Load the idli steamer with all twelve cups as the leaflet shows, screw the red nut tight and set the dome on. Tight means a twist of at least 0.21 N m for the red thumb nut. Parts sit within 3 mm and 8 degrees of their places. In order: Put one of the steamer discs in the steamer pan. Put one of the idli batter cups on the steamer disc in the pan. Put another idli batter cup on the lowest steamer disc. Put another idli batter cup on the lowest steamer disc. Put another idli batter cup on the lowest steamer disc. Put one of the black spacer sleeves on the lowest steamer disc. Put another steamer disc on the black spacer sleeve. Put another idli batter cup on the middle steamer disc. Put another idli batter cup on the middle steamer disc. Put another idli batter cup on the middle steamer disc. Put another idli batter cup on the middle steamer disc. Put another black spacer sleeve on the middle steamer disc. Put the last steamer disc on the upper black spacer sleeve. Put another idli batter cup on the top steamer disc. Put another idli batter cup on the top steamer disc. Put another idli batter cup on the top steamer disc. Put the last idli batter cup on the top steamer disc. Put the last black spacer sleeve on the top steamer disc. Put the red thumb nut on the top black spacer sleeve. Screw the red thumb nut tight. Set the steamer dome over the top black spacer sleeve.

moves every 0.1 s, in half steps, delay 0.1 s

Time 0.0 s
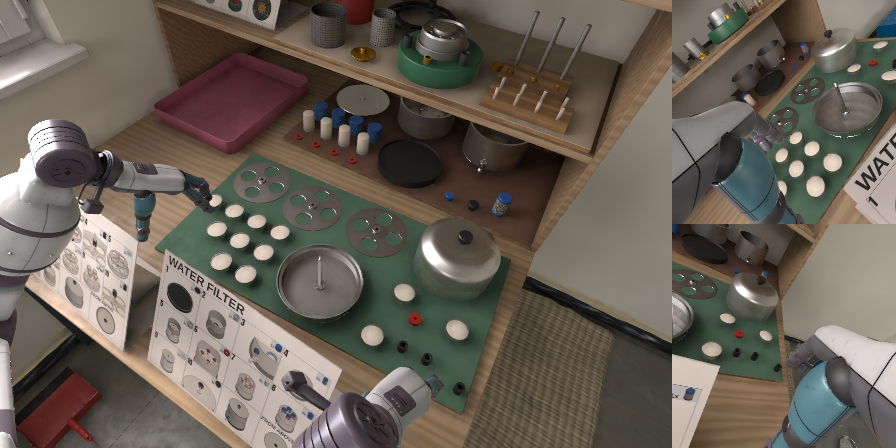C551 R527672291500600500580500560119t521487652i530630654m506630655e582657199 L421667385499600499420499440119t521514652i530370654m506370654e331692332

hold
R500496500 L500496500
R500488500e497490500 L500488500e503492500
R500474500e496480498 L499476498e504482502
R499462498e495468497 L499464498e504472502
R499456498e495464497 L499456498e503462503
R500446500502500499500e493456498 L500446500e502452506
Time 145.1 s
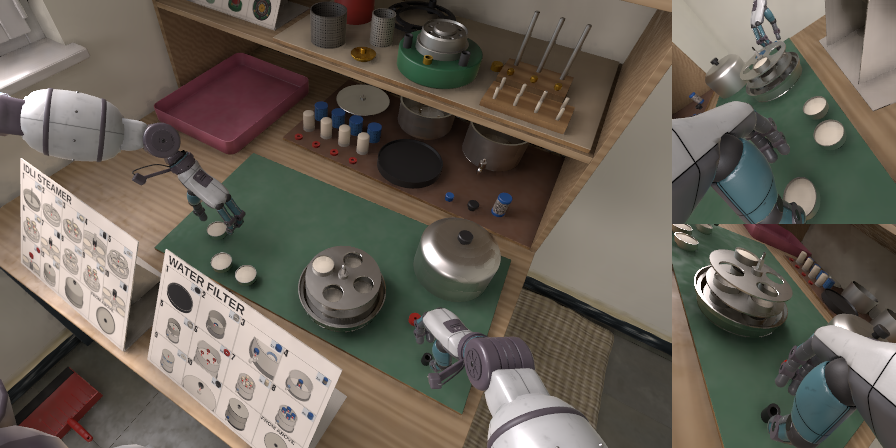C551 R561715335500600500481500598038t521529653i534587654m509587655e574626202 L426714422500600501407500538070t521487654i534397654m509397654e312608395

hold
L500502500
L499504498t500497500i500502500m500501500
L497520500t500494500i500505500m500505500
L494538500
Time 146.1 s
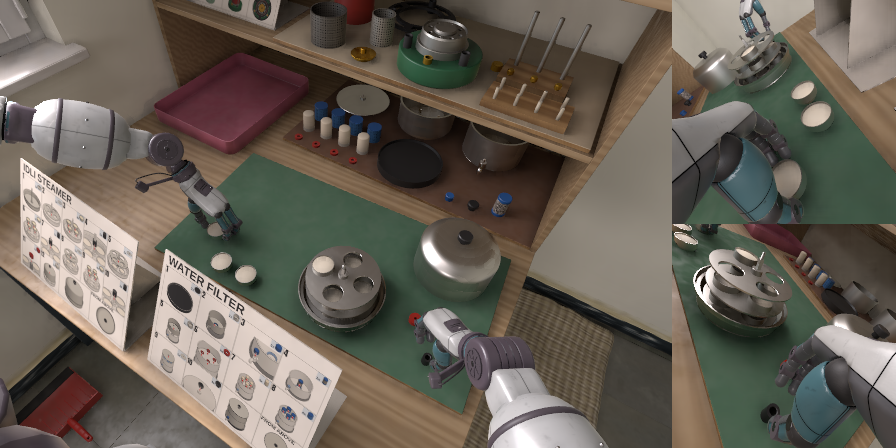C551 R561715335500600500481500598038t521529653i534587654m509587655e574626202 L424723423499600501408499539054t522480654i534405655m509405654e314612396

Lt500496500i500505500m500505500
Lt500501500i500505500m500501500
Lt500497499i500501500m500501499
Lt500490498i499502499m500503499
Lt501484497i499504499m500506498
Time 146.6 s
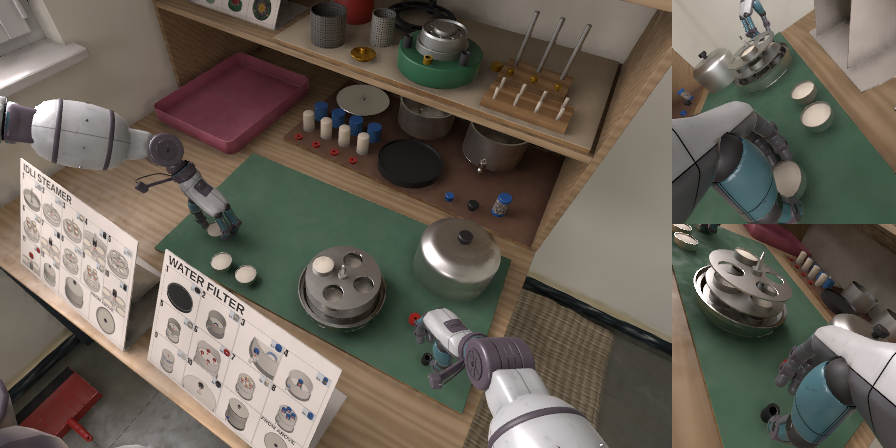C551 R561715335500600500481500598038t521529653i534587654m509587655e574626202 L424723423500600501408499539049t521478653i534410655m509409654e314612396

Lt501485498i499506499
L500498500t501486498i499507499m500508498
L500488500i499508499e501490502
L504476499
L534464487500496500500i499507499
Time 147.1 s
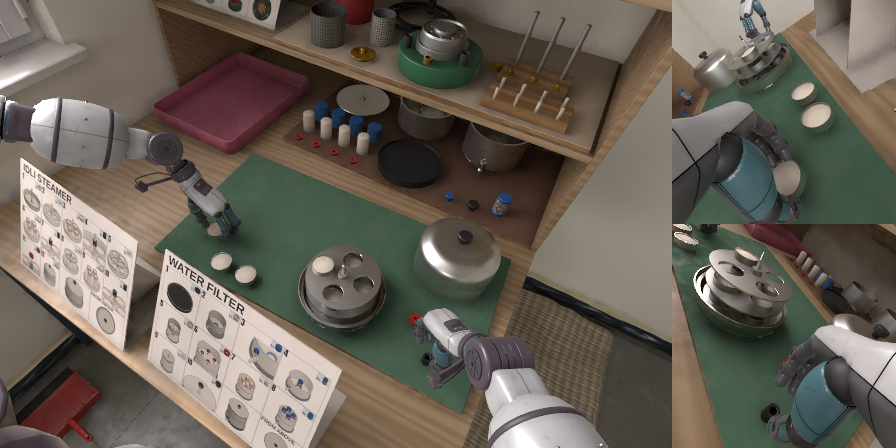C551 R561715335500600500481500598038t521529653i534587654m509587655e574626202 L424721423500600501408499539046t521476653i534410655m509409654e313610396

L566460472500492500500
L591458464500490500500e543478526
L595460460500488500500
L596462462500486500500
L594466462499486498500e562478529
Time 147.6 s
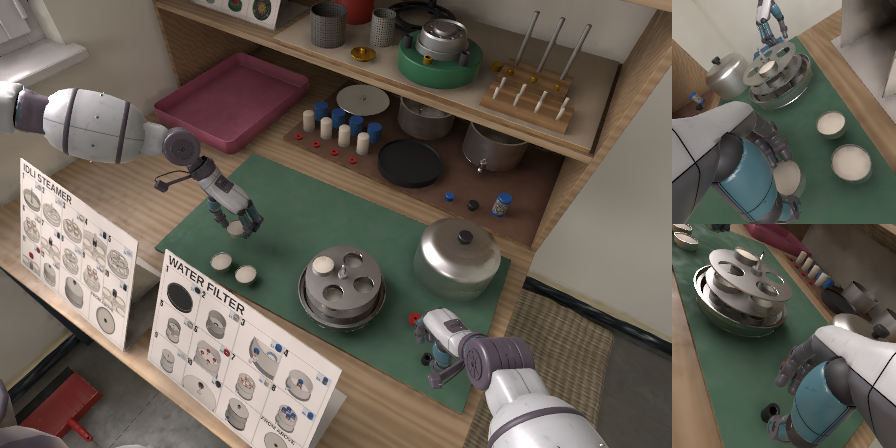C551 R561715335500600500481500598038t521529653i534587654m509587655e574626202 L445711415499600501405499530046t521476653i534410655m509409654e324606402

L594466462499486498500e567472529
L594464462502488499500e572468528
L594464459502488499500e575468526
L595466460500486500500e582468525
L595466460499486498500e584470521
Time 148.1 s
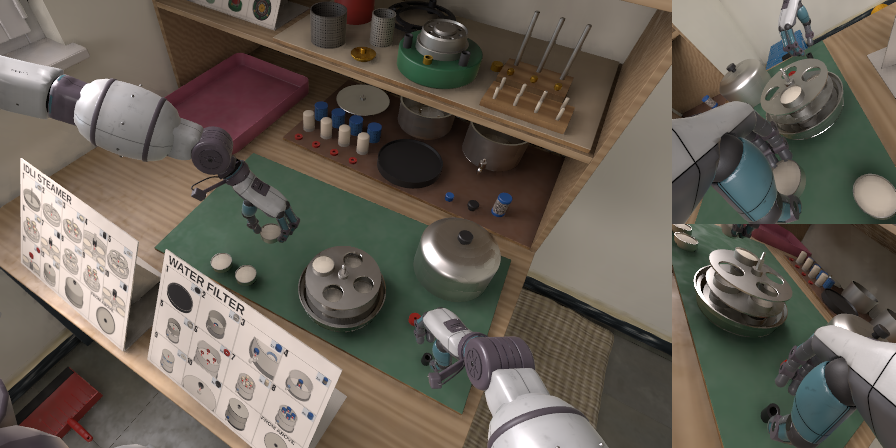C551 R561715335500600500481500598038t521529653i534587654m509587655e574626202 L467703406499600501402499519046t521476653i534410655m509409654e339599408

L595466460500486497500e581474517
L592464460502486499500e583476513
L591470459500486500500e589484511
L594464459502486499500e583486508
L593466457502488499500e583494505
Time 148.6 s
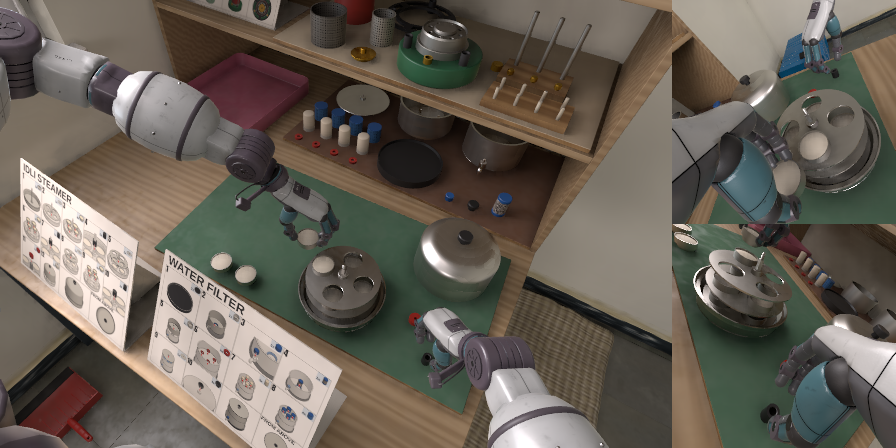C551 R561715335500600500481500598038t521529653i534587654m509587655e574626202 L495693395499600500400499506046t521476653i534410655m509409654e366592413

L591468453500488500500e586496502
L591464453499486498500e584494499
L586468447500486497500e585496495
L580468442502486499500e583498492
L563488430502486499500e573510493
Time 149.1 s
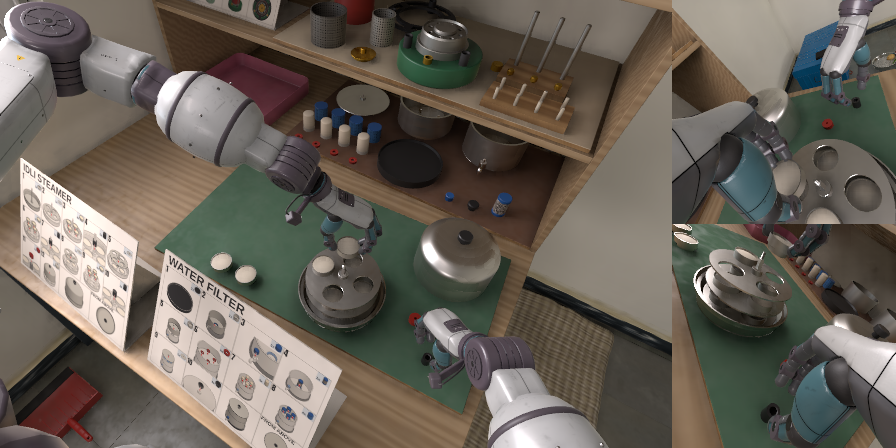C551 R561715335500600500481500598038t521529653i534587654m509587655e574626202 L517685381499600500400499493046t521476653i534410655m509409654e388591412

L543512424502488499500e564526492
L521538445502490499500e543540495
L509546474500492500500e520542499
L499536493499494498500e507530499
L499516498
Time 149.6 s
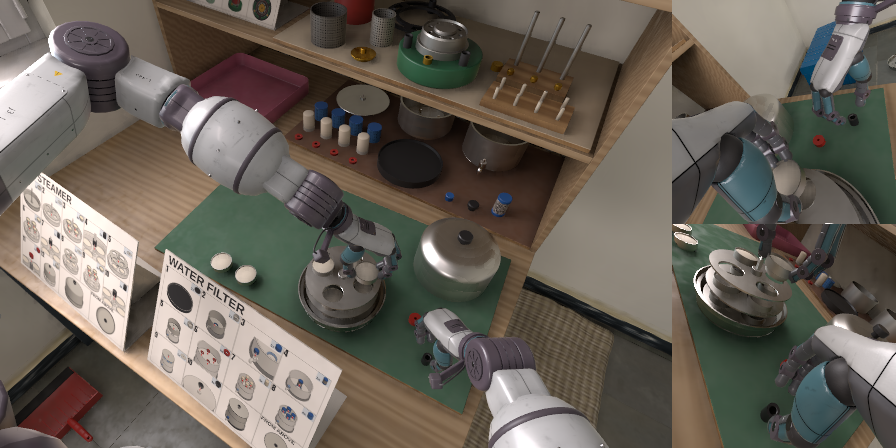C551 R561715335500600500481500598038t521529653i534587654m509587655e574626202 L524692370499600500401499485046t521476653i534410655m509409654e399597411

hold
hold
L497518500
L496536501501500502500
L496542501
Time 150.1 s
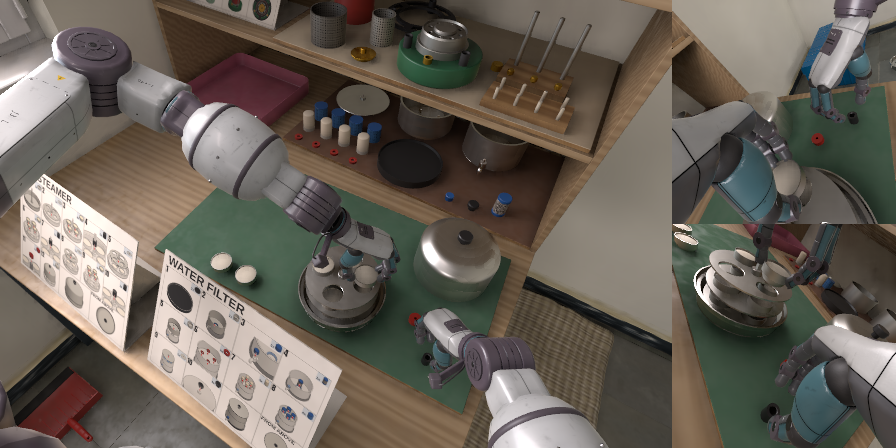C551 R561715335500600500481500598038t521529653i534587654m509587655e574626202 L523695370499600500401499484046t521476653i534410655m509409654e399600411

L498530501
L500520500
L500512500
hold
hold
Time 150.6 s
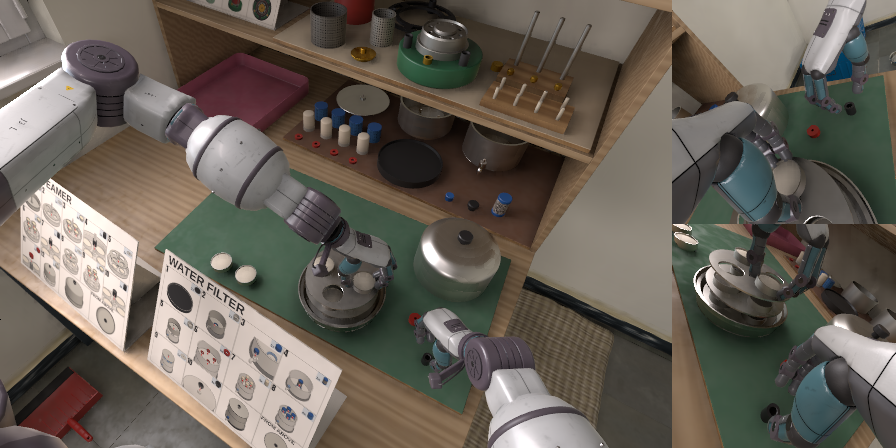C551 R561715335500600500481500598038t521529653i534587654m509587655e574626202 L523701370499600501401499484046t521476653i534410655m509409654e399605411

hold
L500502500t501493499i500504499m500503499
Lt501500500i500501500m500501500
L500502500t500501500i500499500m500499500
hold
Lt499500500i500498500m500499500
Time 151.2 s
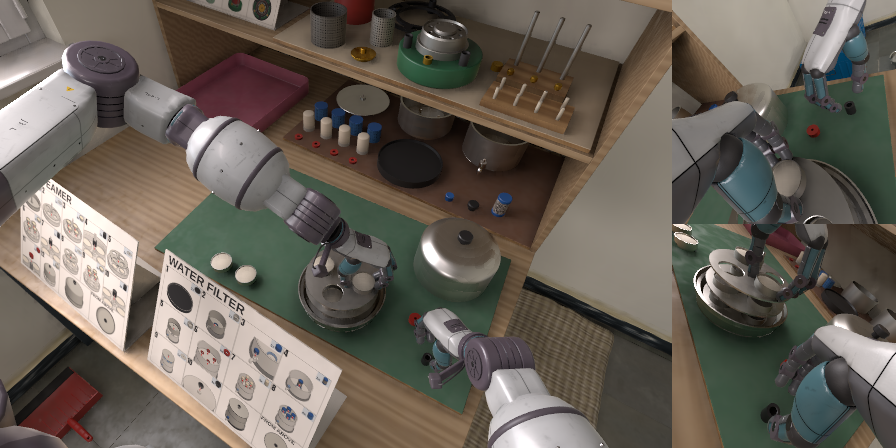C551 R561715335500600500481500598038t521529653i534587654m509587655e574626202 L523702370499600501401499484049t522478653i534409655m509408654e399605411

L500496500t500501500m500499500
L500482500t500505500i500494500m500495500e503482500
L496466498500502500500t500508500i500491500m500491500e494470502
L473456497500514500500t500508500i500490500m500491500e471458506
L444458496500526500500m500494500e444450509
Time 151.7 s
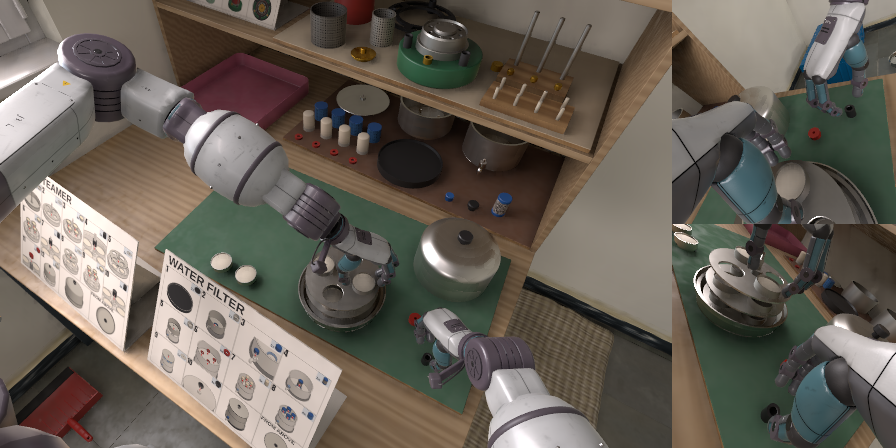C551 R561715335500600500481500598038t521529653i534587654m509587655e574626202 L522697370499600501401499486062t521484653i534401655m509401654e399602411

L418478497500534500500e424454510
L405498497500538500500e421462507
L400516497498538501500e420466505
L402518500498538501500
L402518505498538501500
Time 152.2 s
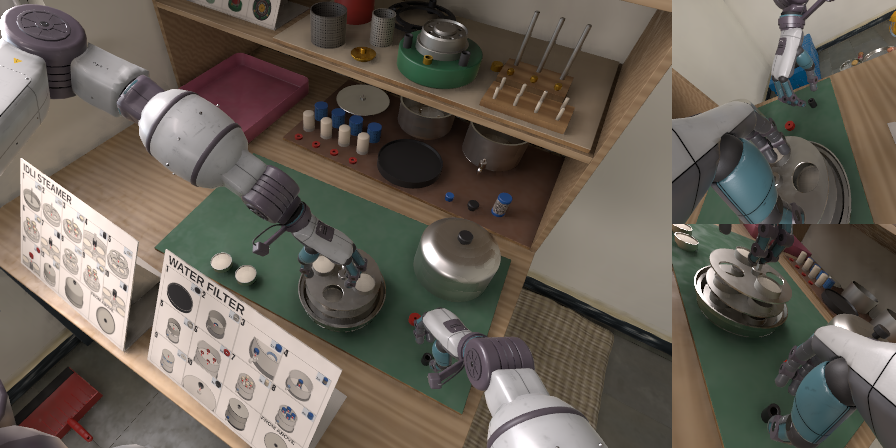C551 R561715335500600500481500598038t521529653i534587654m509587655e574626202 L498695369500600502402500520070t521487653i534397655m509397654e377590413

L403518512498538501500e421490497
L405518521498536501500e410512496
L406520525498536504500e400546494
L409518536500536503500e403554488
L410522540500538503500
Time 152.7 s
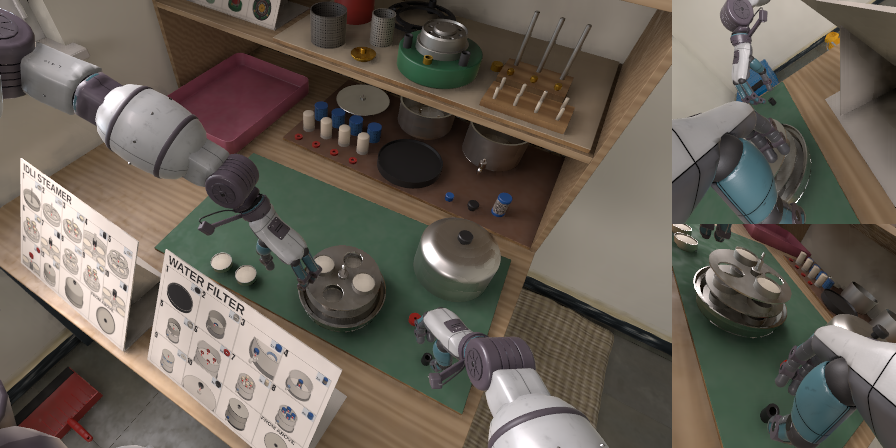C551 R561715335500600500481500598038t521529653i534587654m509587655e574626202 L476699373501600502412499548070t521487653i534397655m509397654e359592412

L413522546498538501500
L417528548498538501500
L421542546500538503500e454536487
L430554542500538503500e478530493
L454560529500532503500e499530498
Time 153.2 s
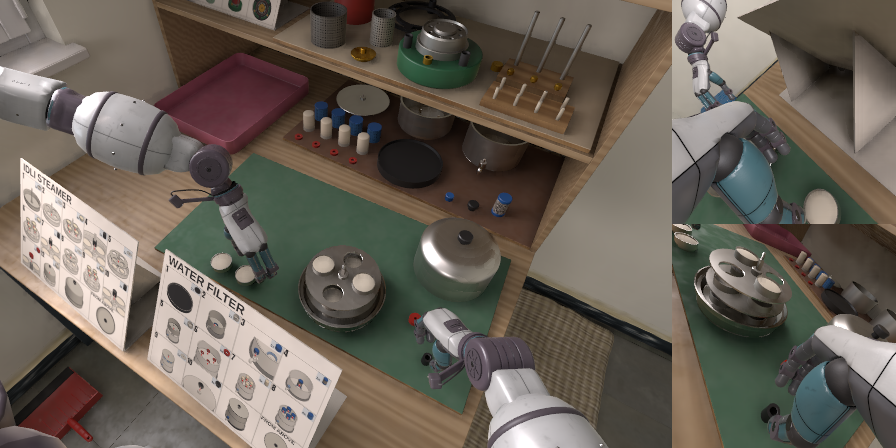C551 R561715335500600500481500598038t521529653i534587654m509587655e574626202 L455706384501600502433500575070t521487653i534397655m509397654e338604408

L475556517500524503500e513528502
L491536505500514503500e517516504
hold
hold
hold
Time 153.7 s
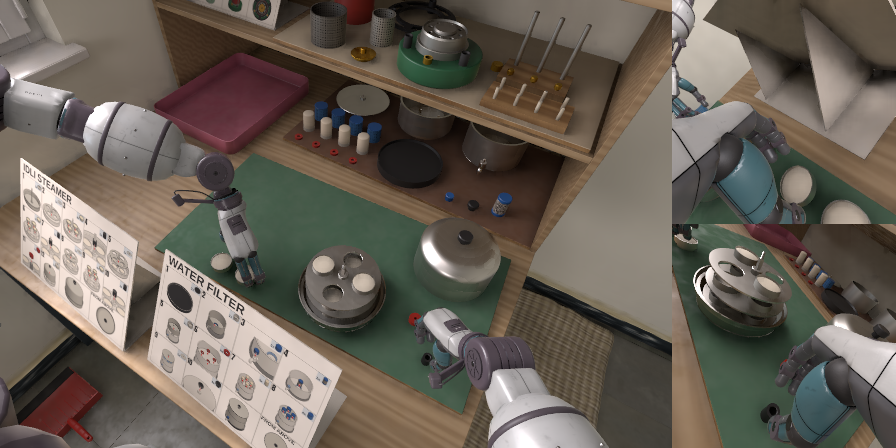C551 R561715335500600500481500598038t521529653i534587654m509587655e575626202 L450715387501600501445500584070t521487653i534397655m509397654e339610408

L499522498t500497500i500501500m500501500
L499540498t500493500i500505500m500505500
L497542497
L500526500t500495500i500505500m500505500
Lt500496500i500505500m500505500
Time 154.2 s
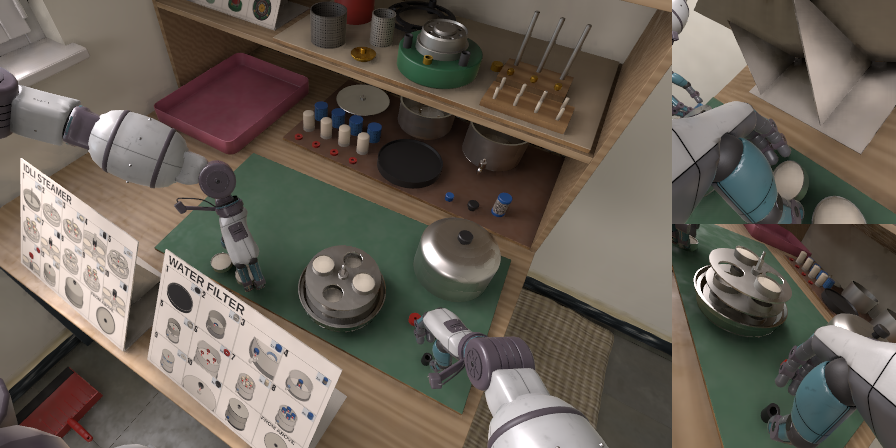C551 R561715335500600500481500598038t521529653i534587654m509587655e574626202 L450722387500600501445499584060t521481653i534401655m509402654e341613408

L500504500i500505500m500505500
Lt500497500i500505500m500505500
Lt500496500i500506500m500505500
Lt500501500i500506500m500505500
Li500502500m500505500
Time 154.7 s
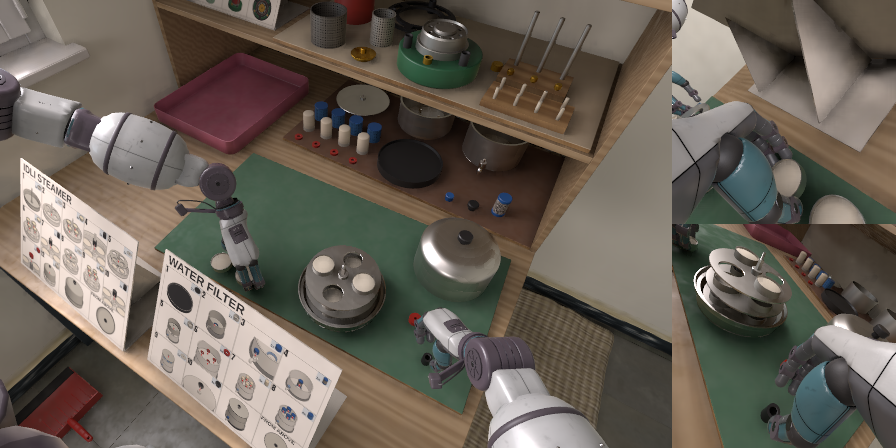C551 R561715335500600500481500598038t521529653i534587654m509587655e574626202 L449723387500600501445499584049t522478653i534409655m509409655e341614408

Lt500495499i499502499m500501499
L498500501t501487498i499503499m500502499
Lt501483498i499506499m500504499
L500498500t501486498m500505499
L500486500t501486498i499509499m500507498e501488502
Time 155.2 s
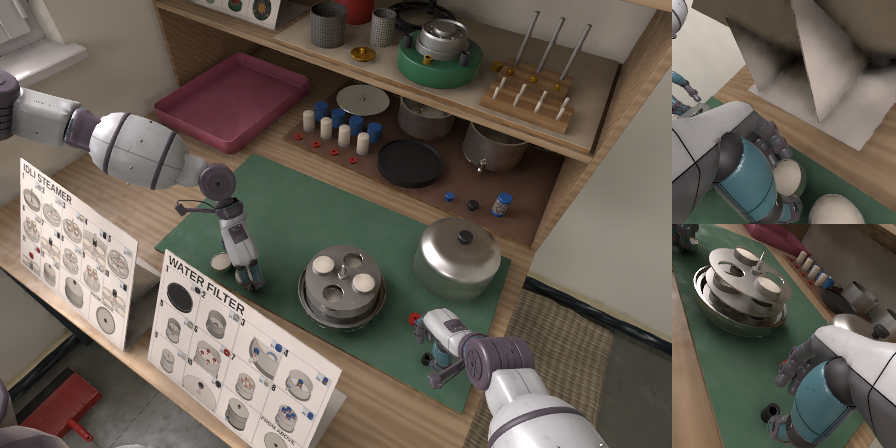C551 R561715335500600500481500598038t521529653i534587654m509587655e574626202 L449723387500600501445499583047t522476653i534409655m509409655e341614408

L506472500
L533456511500494500500t500487498
L561448519500486500500
L582444527500480500500e549474514
L589448529500478500500e554474514
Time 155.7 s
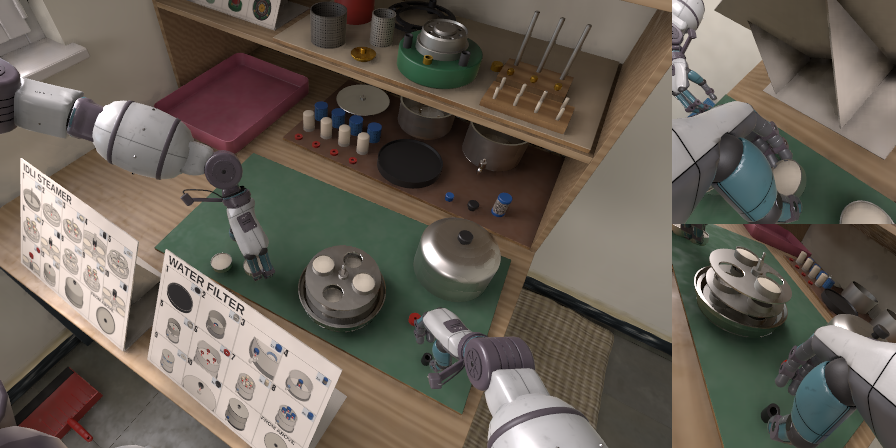C551 R561715335500600500481500598038t521529653i534587654m509587655e574626202 L458714390500600501440499580046t521476653i534410655m509410654e344610409

L590450528500476500500e559476513
L589452521500476500500e559476513
L590448512500478497500e562470510
L590448504500478497500e560466509
L592446497502476499500e563462506
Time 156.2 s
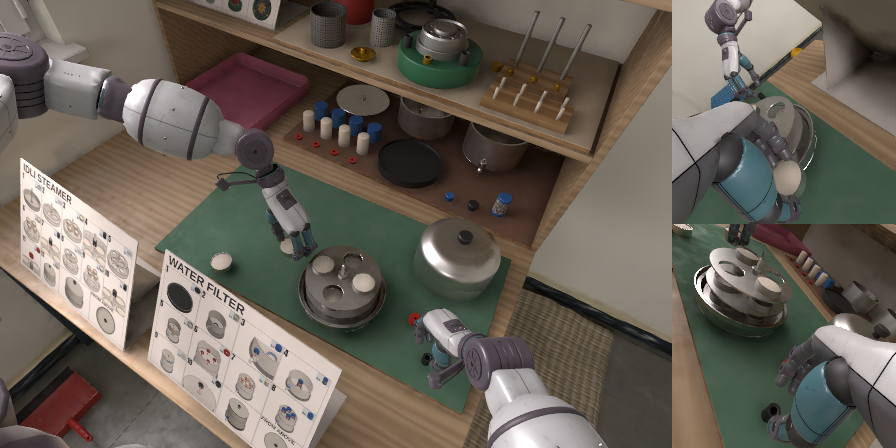C551 R561715335500600500481500598038t521529653i534587654m509587655e574626202 L484699396500600501423500564046t521476653i534410655m509410654e362601413

L590452488500476500500e569462504
L589450481502478499500e567454501
L590454476500478497500e574450497
L590470470502476499500e584454494
L590486470502476499500e589460490
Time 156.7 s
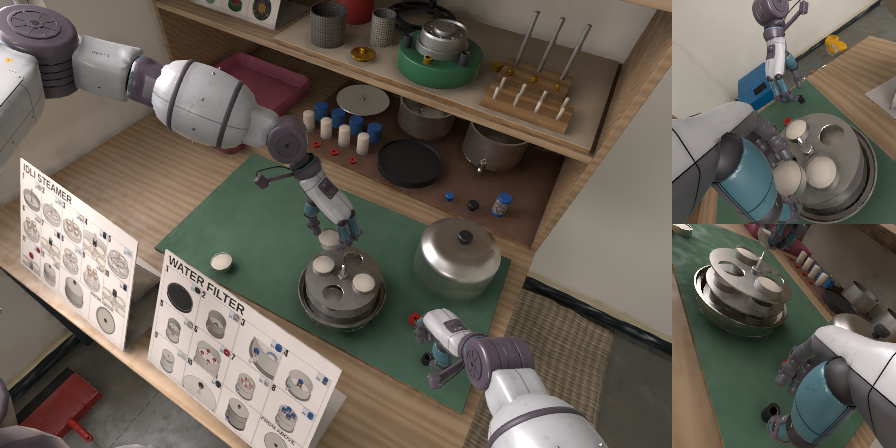C551 R561715335500600500481500598038t521529653i534587654m509587655e574626202 L507688391499600501411499546046t521476653i534410655m509410654e382590413

L565516478500482500500e569480491
L535536488499486498500e544492493
L510532497500492497500
hold
hold
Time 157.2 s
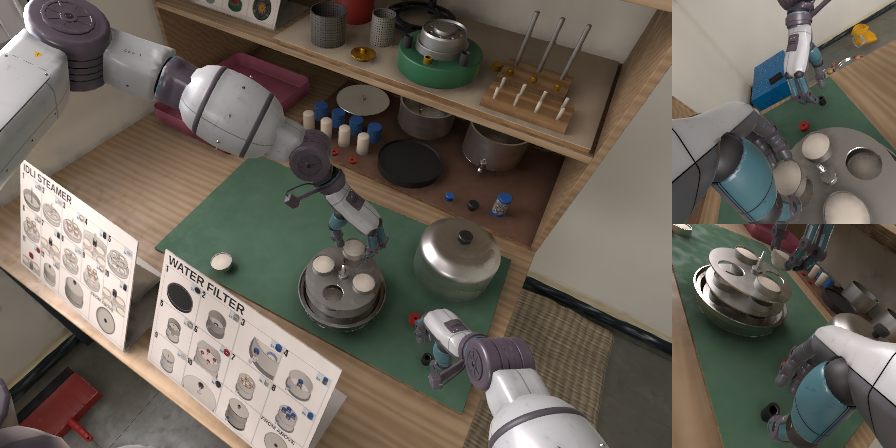C551 R561715335500600500481500598038t521529653i534587654m509587655e575626202 L517692388500600501407499536046t521476653i534410655m509410654e393587411

hold
hold
hold
L501502502
hold
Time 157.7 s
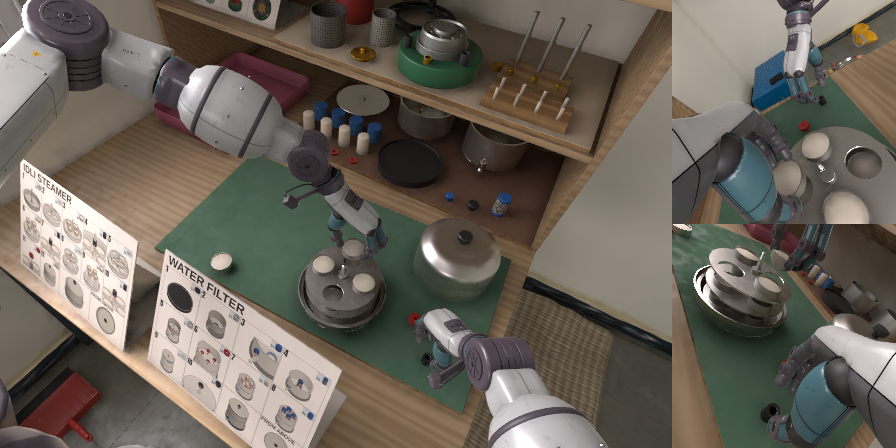C551 R561715335500600500481500598038t521529653i534587654m509587655e574626202 L517692388500600501407500537046t521476653i534410655m509410654e393587411

hold
hold
L501522502
L501542504
L500546503
L501530502
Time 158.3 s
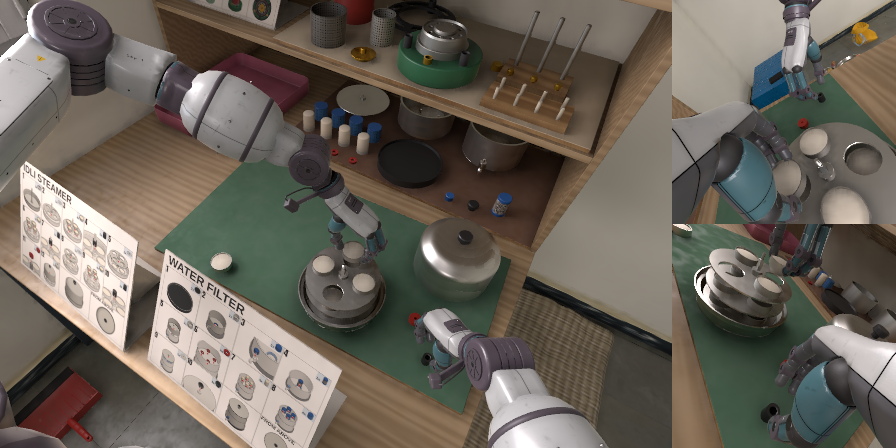C551 R561715335500600500481500598038t521529653i534587654m509587655e574626202 L517697388500600501407499537046t521476653i534410655m509410654e394590412

L500520500
L499514498
L500508500e507498499
hold
hold
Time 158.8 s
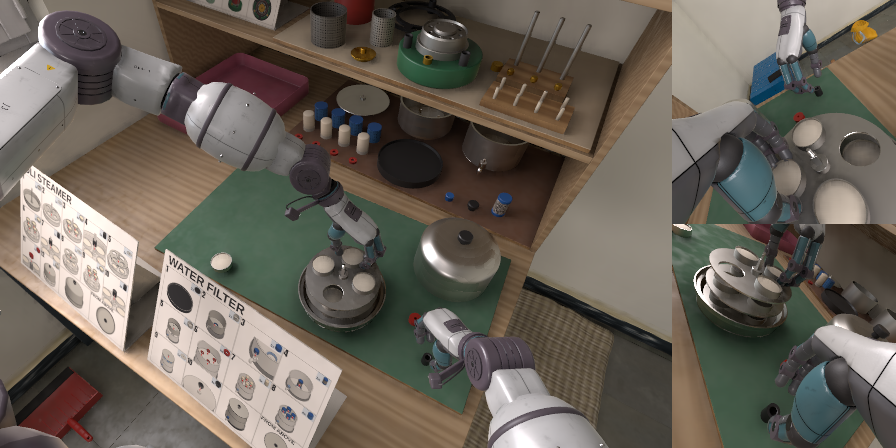C551 R561715335500600500481500598038t521529653i534587654m509587655e574627202 L517702388500600501407500537046t521476653i534410655m509410654e395593412

hold
hold
hold
L499500498
L499498498
hold
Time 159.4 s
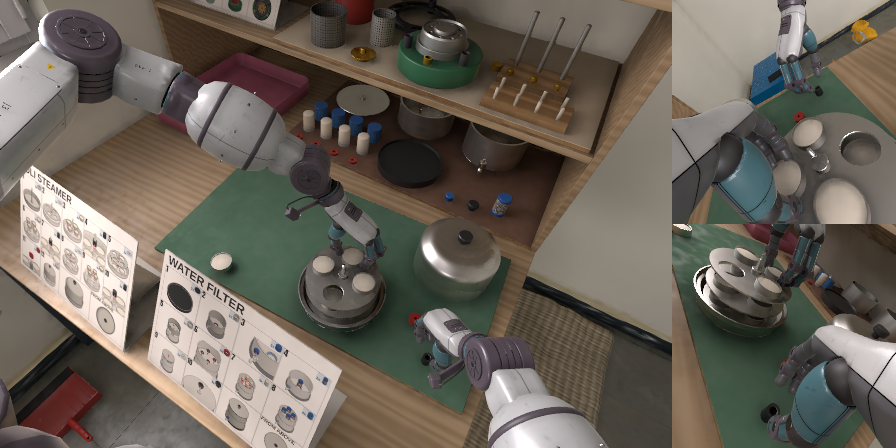C551 R561715335500600500481500598038t521529653i534587654m509587655e574626202 L517702388500600501407500537046t521476653i534410655m509410654e395593412

hold
hold
L500502500t501493499i500504499m500504499
Lt501500500i500501500m500501500
L500502500t500501500i500499500m500499500
hold
